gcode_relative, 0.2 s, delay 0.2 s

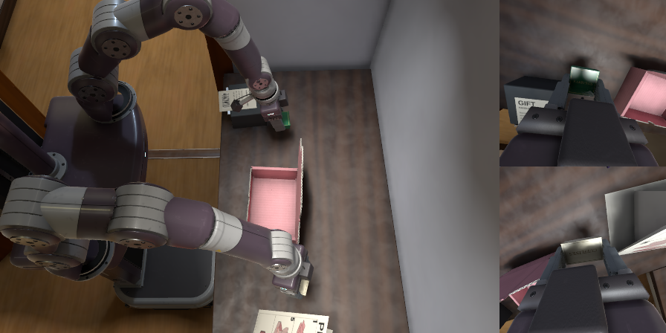R 524 -224 139, 25 -7 -97, -28 -96 0, 69. L 486 234 107, 24 1 -97, 6 -100 0, 48. Base. Camera 468 -394 1119, -6 43 -90, 100 1 -6

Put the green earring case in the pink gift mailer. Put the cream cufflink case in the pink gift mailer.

T1 G91 G1 X-25.6 Y35.0 Z-6.3 A0.0 B0.0 C3.9 S59.5
T2 G91 G1 X0.0 Y0.0 Z0.0 A0.0 B0.0 C0.0 S38.3
